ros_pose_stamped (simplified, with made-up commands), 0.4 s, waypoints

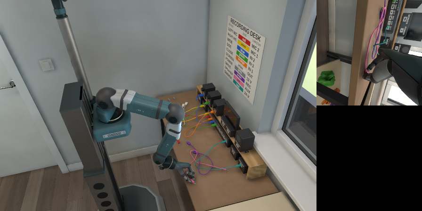R 430 -193 12, 30 -73 -61, 93 37 0, 0, tips 13 35 125, 16 56 126, 6 45 63. Base. Camera 164 -1003 1219, 12 79 -60, 97 -21 -9
pose: {position: {x: 0.4304, y: -0.1928, z: 0.0121}, orientation: {x: 0.503, y: 0.744, z: -0.244, w: 0.365}}
gripper: {position: 0.0002}
thumb: {thumb_x: 0.0133, thumb_y: 0.0350, thumb_z: 0.1247}
index: {index_x: 0.0160, index_y: 0.0557, index_z: 0.1258}
middle: {middle_x: 0.0063, middle_y: 0.0447, middle_z: 0.0634}
base: {forward: 0.0000, left: 0.0000, turn_left: 0.000}

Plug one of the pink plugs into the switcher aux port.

pose: {position: {x: 0.4273, y: -0.1873, z: 0.0259}, orientation: {x: 0.497, y: 0.748, z: -0.245, w: 0.365}}
gripper: {position: 0.0000}
thumb: {thumb_x: 0.0162, thumb_y: 0.0531, thumb_z: 0.1181}
index: {index_x: 0.0190, index_y: 0.0379, index_z: 0.1183}
middle: {middle_x: 0.0063, middle_y: 0.0446, middle_z: 0.0637}
